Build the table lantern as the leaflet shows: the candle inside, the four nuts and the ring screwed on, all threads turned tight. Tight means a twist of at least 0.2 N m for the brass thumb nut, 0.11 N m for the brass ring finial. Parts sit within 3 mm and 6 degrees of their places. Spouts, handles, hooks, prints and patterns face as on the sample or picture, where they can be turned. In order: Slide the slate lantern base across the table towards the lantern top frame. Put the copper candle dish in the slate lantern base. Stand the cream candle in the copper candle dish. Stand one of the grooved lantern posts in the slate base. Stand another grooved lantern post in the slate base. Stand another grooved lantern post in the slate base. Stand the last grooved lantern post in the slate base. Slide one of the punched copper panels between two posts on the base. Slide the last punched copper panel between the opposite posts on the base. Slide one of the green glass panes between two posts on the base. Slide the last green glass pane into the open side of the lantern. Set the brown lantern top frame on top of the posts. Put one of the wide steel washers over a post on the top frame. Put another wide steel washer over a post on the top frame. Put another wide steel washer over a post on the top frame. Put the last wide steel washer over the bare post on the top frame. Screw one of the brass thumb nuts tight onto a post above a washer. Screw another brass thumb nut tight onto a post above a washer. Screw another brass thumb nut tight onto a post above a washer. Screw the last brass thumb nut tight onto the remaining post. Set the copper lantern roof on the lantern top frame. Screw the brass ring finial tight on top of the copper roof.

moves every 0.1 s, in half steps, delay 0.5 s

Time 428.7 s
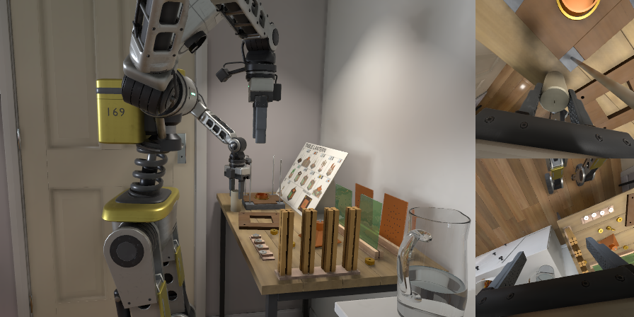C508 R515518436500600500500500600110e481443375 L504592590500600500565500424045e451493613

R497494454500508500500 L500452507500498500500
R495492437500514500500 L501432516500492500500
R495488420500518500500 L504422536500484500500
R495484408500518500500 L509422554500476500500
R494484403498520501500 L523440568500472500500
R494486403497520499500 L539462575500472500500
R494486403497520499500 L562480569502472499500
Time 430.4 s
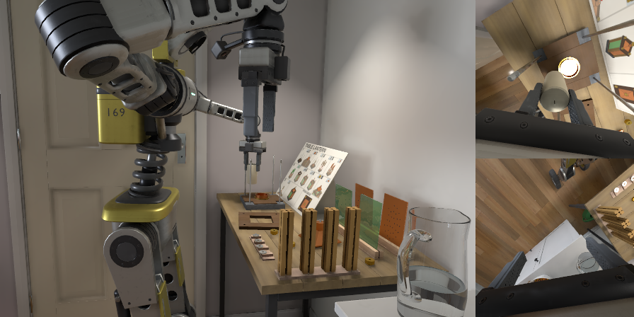C508 R513511391500600500532500595110e457480353 L521567614501600500589499454045e451492613

R499498484500504500500e484484505 L514498500500496500500
R499498484500504500500e484484505 L514500500
R499498484500504500500e487484506 L514500500500496500500
R498494471500506500500e478476510 L519510500500494500500
R497492447500510500500e470474512 L526526500500494500500
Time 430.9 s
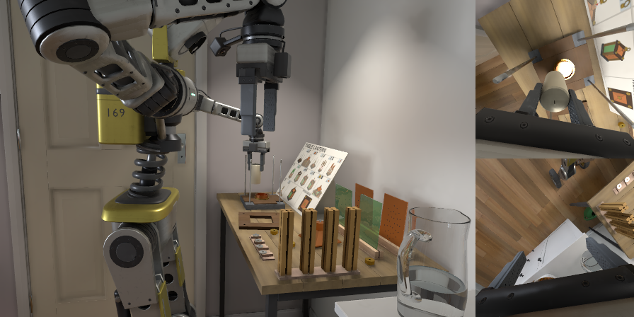C508 R512510386500600500534500594110e451475354 L525567614501600500590499457045e455493613

R497492447500512500500 L523532502500496500500
R498494463500508500500 L510528501502498499500
R500496481497504499500 L502518499
L500506500
R499500498500500500500
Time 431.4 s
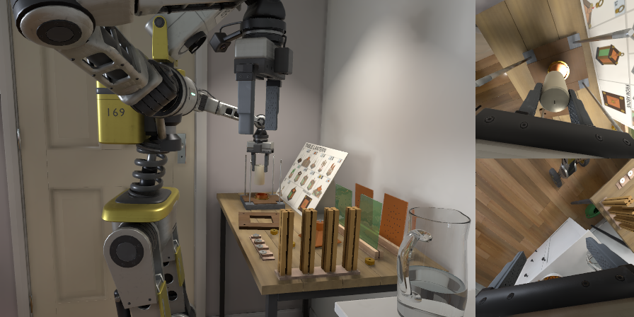C508 R512509378500600500540500592110e444469357 L530570614500600500592500461045e462493613

hold
hold
L500506500
L500514500
L500520500
